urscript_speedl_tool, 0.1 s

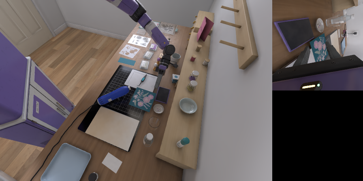R 144 697 492, -32 56 -77, -21 -83 -52, 55. Camera 768, 0 84 55, 100 0 0

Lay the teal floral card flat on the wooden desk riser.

speedl(in_tool([0.003, -0.029, 0.052, 0.00, 0.00, 0.00]), a=5)
rq_move(127)
